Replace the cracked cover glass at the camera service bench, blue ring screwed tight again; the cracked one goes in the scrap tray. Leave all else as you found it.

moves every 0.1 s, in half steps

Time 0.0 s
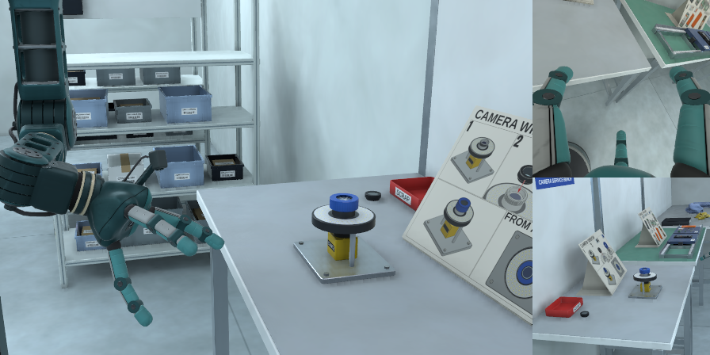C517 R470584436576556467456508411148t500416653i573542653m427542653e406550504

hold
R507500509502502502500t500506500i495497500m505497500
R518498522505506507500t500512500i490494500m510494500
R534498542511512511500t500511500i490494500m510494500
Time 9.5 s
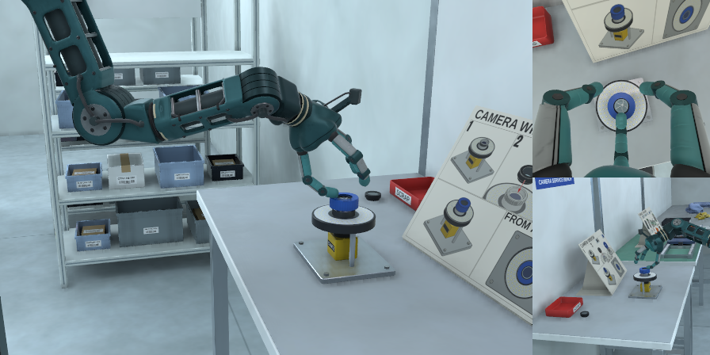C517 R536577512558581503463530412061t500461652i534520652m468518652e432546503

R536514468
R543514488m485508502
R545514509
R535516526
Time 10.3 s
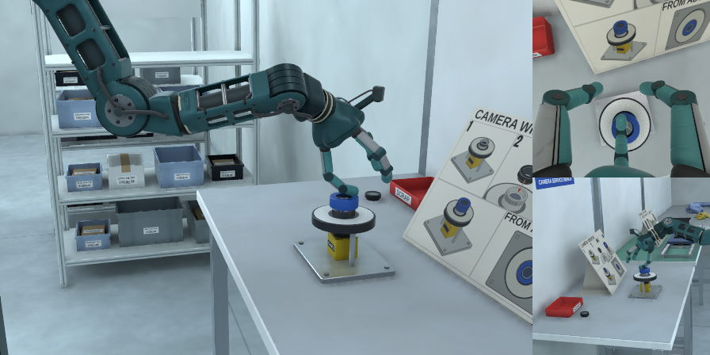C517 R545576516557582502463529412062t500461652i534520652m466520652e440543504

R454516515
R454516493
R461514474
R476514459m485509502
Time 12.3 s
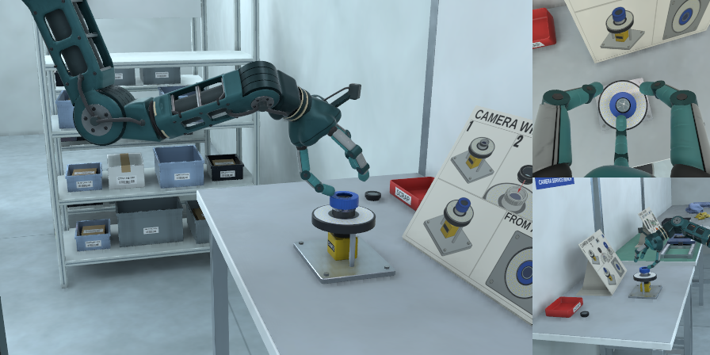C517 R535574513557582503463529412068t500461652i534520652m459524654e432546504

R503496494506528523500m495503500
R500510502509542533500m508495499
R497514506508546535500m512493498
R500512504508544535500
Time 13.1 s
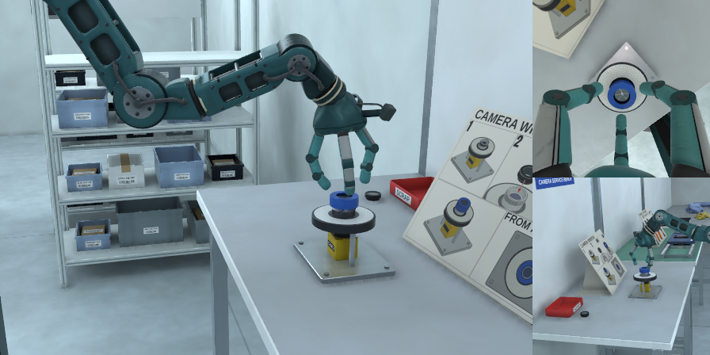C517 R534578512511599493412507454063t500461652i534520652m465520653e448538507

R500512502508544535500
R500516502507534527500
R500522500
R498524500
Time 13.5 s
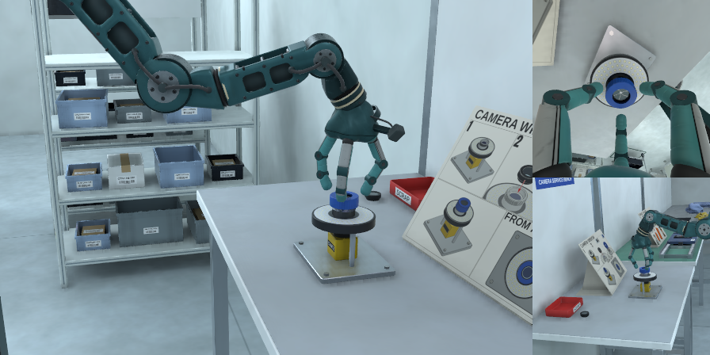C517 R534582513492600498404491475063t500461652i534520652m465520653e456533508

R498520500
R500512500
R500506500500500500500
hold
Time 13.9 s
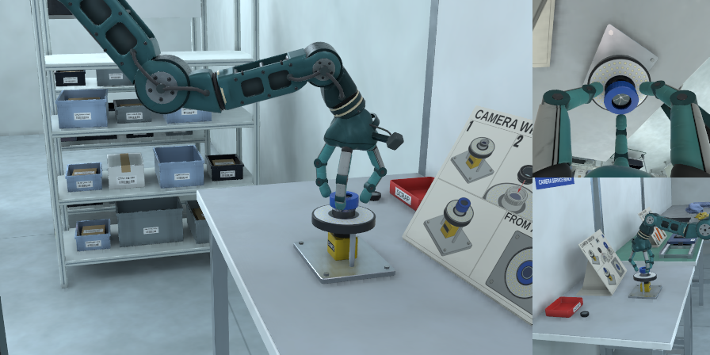C517 R533585513492600498404491475063t500461652i534520652m465520653e456533508

hold
hold
R500500500500498500500t500505500i495497500m506497500
R500500500500496500500t500510500i491495500m510494500
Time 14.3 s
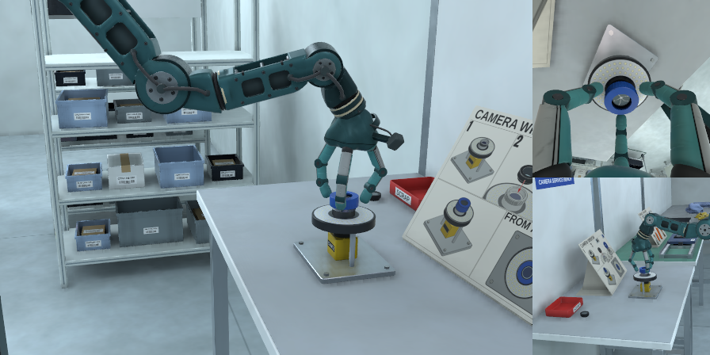C517 R533585513492600498404491474060t500462652i533519652m466519653e456533508

R500500498500496500500t500504499i494496499m507496498
R500500498500494500500t500500501i499500500m501499499
R500500500500490500500t500504499i495497498m506497498
R500498500500486500500t500513497i485492495m516491495
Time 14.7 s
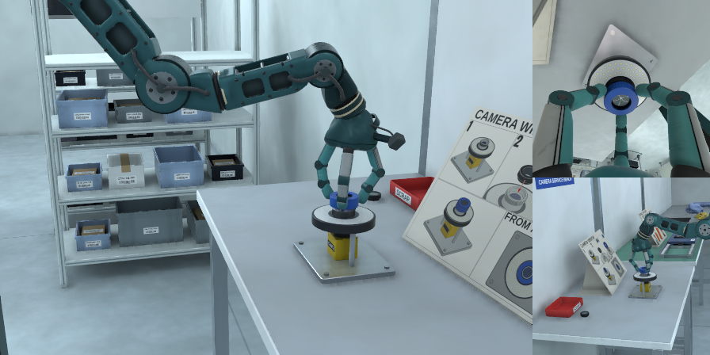C517 R533585513492600497405491470049t500467652i529516652m471516652e456533508

R500498500500474500500t500519493i477487490m524486490
R500498500500458500500t500519492i476486489m525486488
R500498500500436500500
R500498500500418500500t500518493
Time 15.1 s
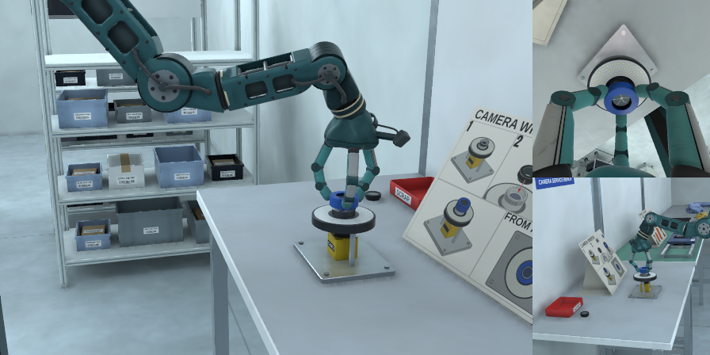C517 R533585513493600494419491442045t500469652i527516652m473516652e457532506

R498496500502410500500
R498496500502410500500
R500494500500410500500
R498492500500408500500
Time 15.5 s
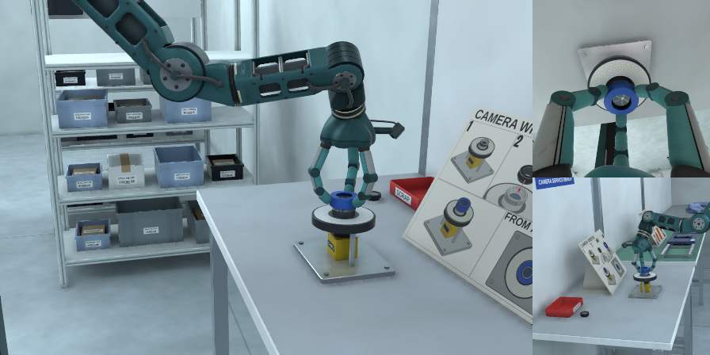C517 R533585513497600492464491407045t500469652i527516652m473516652e464527504

R498492500500408500500
R498496500500412500500
R500496500500428500500
R500498500502448502500
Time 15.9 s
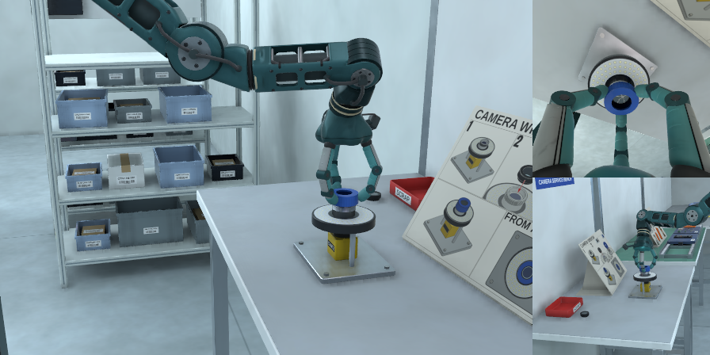C517 R533583513504600492533491406045t500469652i527516652m473516652e471519504

R500498500500472502500
R500498500500490500500
hold
hold
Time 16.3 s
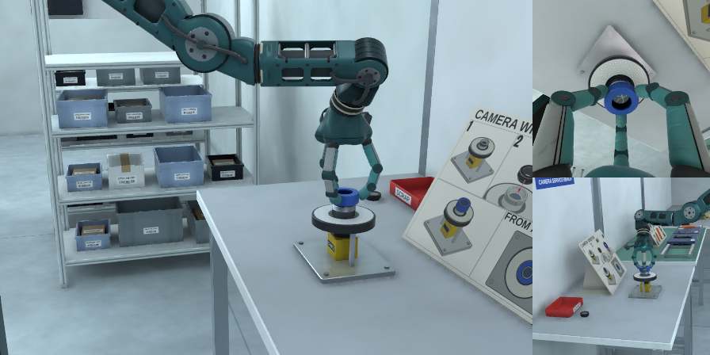C517 R533583513504600493545492411045t500469652i527516652m473516652e473516504

R500484500
R500468502
R492464517500504500500
R480470536500508502500
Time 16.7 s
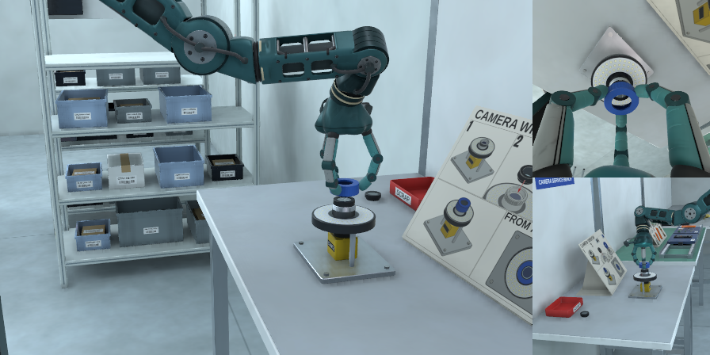C517 R533578514504600493544492410045t500469652i527516652m473516652e472518505

R465490563500510502500
R455512586500512500500
R450532595500516500500
R450546595500516500500
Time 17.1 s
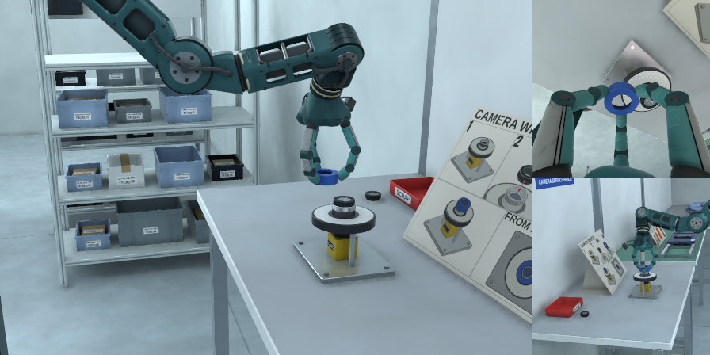C517 R524579530503600492535491407045t500469652i527516652m473516652e463527512

R453562588500516500500
R458576578500516500500
R467588561502516500500
R477596544502514500500t500517494i477488490m525487489
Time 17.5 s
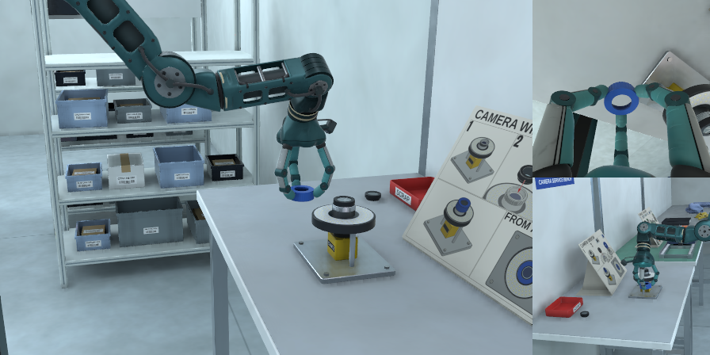C517 R515595547502600491524491403045t500469652i527516652m473516652e454533519

R487584525500512498500
R495566510500510498500i477488490m525487489
R500546502i477488490m524487489
R502532498
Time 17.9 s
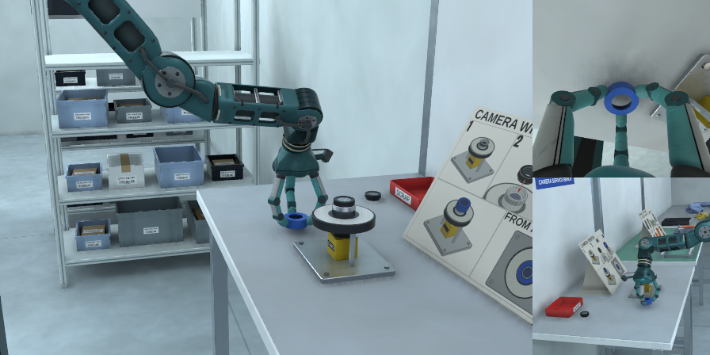C517 R513610551501600491517491402045t500469652i527516652m473515652e454533521

R500516498
Rt500516494i478488490m524488489
Ri478488490m524488489
Ri478488490m524488489
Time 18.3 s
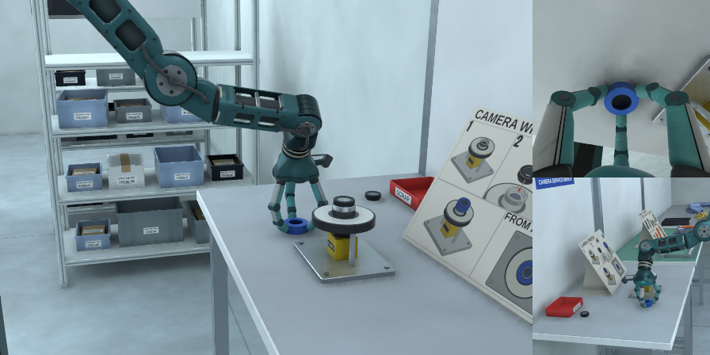C517 R513612550502600492517491402046t500469652i527516652m473516652e455532521

Rt500513496i483491493m518491492
Rt500504499i494497498m507497498
R500498500t500499500i501500500m499500500
R500496500t500499500
Rt500499500i501501500m499501500
R500498500t500498500i502501500m499501500
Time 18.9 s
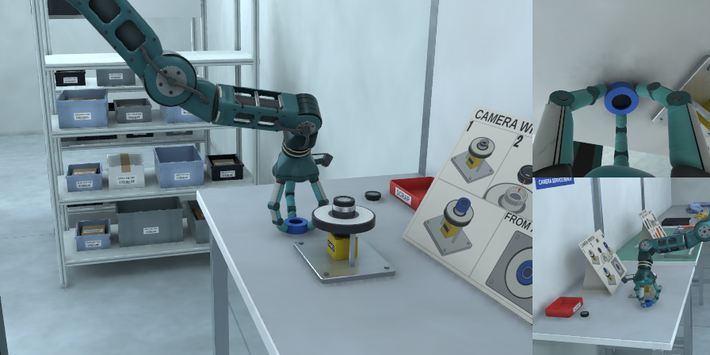C517 R513611550502600492517491402051t500467652i529517652m471517652e455533521

R500494500t500496500i503502500m497502500
R500482500
R500468498500500498500
R501450490499496490500t500499500i501501500m498501500
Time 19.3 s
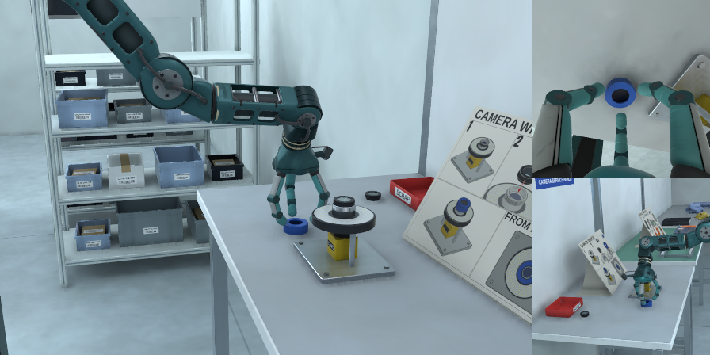C517 R514606550503600492517491402057t500463652i532518652m468518652e453534520

R500434478498490482500t500499500
R503424454497486474500
R511422431495484467500t500499500
R523428414496482465500
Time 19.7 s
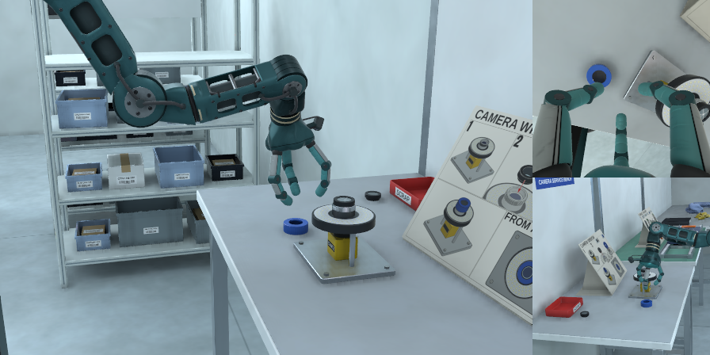C517 R516590539525596491525485404059t500462652i532519652m467519652e443541515

R536436409496482465500
R548444408496482463500
R556454411496482465500
R560470422495484467500
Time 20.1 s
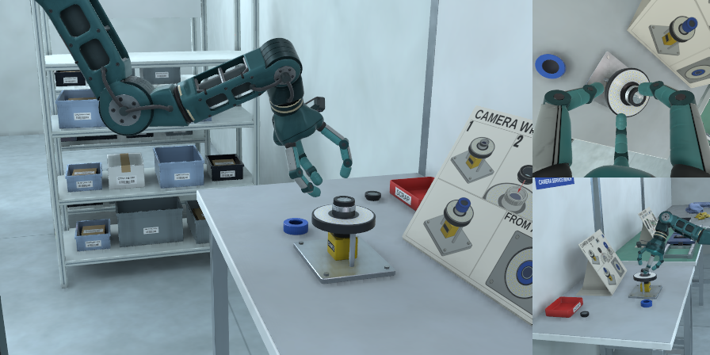C517 R527579520550587494533475409059t500462652i532519652m467519652e440542508

R561484436497488472500
R543504458498492480500
R524520480497494488500
R509530495
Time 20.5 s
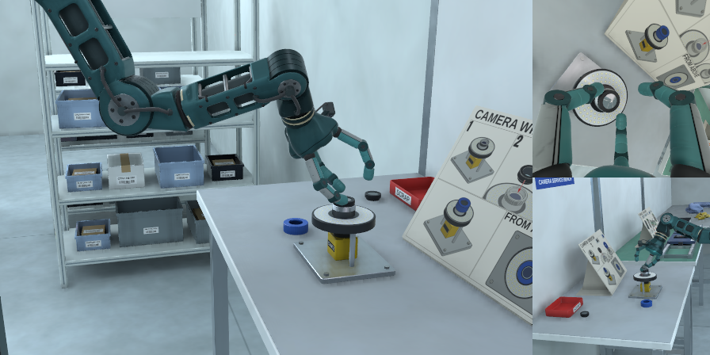C517 R535580513561579497534470411059t500462652i532519652m467519652e442542504

R502528500
R498516500500500498500
hold
R500500500
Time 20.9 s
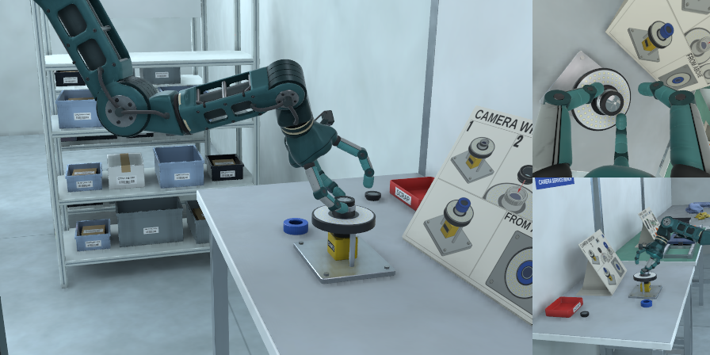C517 R535583513562579497534469411059t500462652i532519652m467519652e441542504

hold
Rt500502500i498499500m502499500
Rt500508500i494496500m507496500
Rt500512500i491495500m510494500
Rt500502500i499500500m501499500
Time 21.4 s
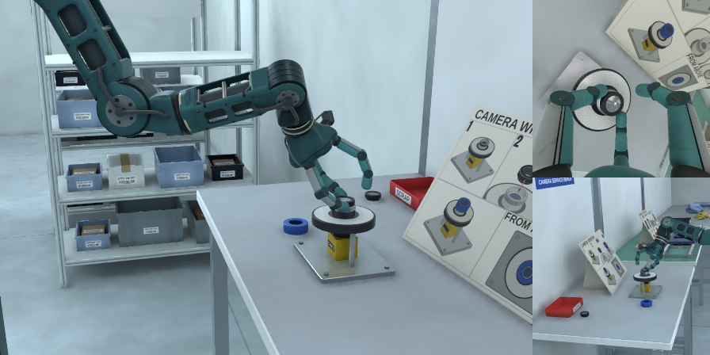C517 R535583513562579497534469411046t500469652i527516652m473516652e441542504

Rt500503499i495497499m505497498
Rt500508497i490494496m511493495
R500496500t500514495i483490493m517490493
R500484500m515491494
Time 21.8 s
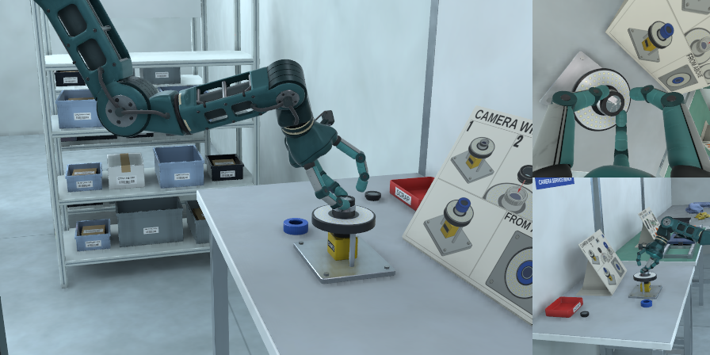C517 R535583513562579497534469411035t500471652i517510648m475514651e441542504

R500468504t500513495i493496497m515491494
R498458520500498500500t500513496i498499500
R493458544500494502500
R488470575500490502500
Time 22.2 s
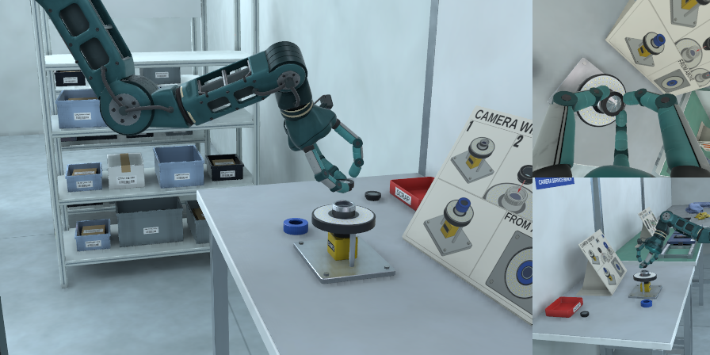C517 R535575517561579498536469412029t500472652i511506646m475514651e442542505

R483484603500488500500
R482496617500488500500
R482502619500486500500
R482504613500486500500
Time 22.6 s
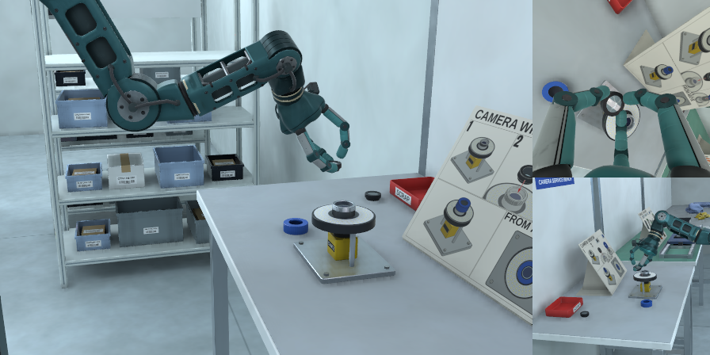C517 R531573541561579503544469416029t500472652i511506646m475514651e441542513

R483504603500488500500
R488502579502492500500
R492500555502494500500
R495500528
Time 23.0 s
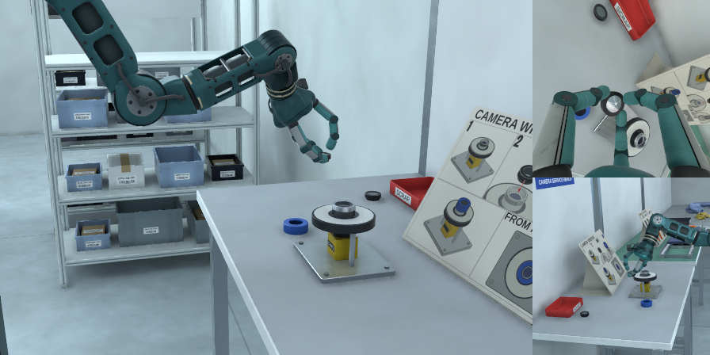C517 R528574558561579507549469419029t500472652i511506646m475514651e442541519

hold
hold
hold
hold
